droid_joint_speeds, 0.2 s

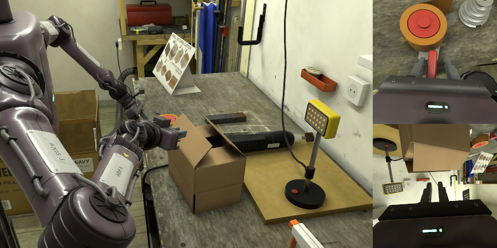R joints 55 68 -94 140 15 -38 61, 450 -52 304, 77 53 -37, -56 83 2, 15. L joints 66 75 -121 73 1 21 -103, 486 498 34, 55 -29 -78, -44 -90 2, 50. Torso joints 930. Base. Camera 191 -799 765, 31 82 -48, 94 -34 1

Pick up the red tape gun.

[0.00, 0.00, 0.00, 0.01, 0.01, -0.01, -0.01, 0.86, -0.20, -0.30, 0.04, -0.28, 0.18, -0.01, 0.15, 0.54, 0.000, 0.000, 0.000, 0.00]
